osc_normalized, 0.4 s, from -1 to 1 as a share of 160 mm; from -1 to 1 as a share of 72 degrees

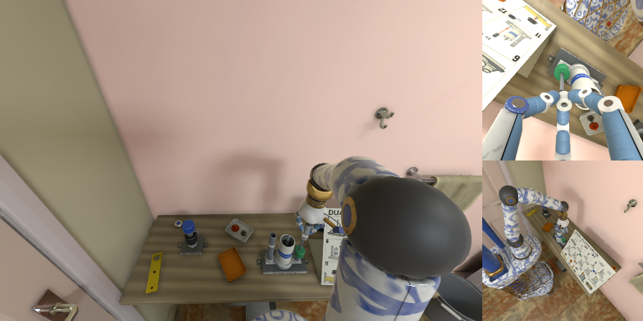R 418 -88 210, 0 0 -100, -1 100 0, 14, tips 0 -13 146, 14 9 146, -14 9 146. Base. Camera 29 149 776, 83 -1 -55, -2 -100 0

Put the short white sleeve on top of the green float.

[0.005, -0.016, -0.027, 0.000, 0.000, 0.000, 1.00, 0.000, 0.000, 0.000, 0.000, 0.000, 0.000, 0.000, 0.000, 0.000, 0.000, 0.000, 0.000]
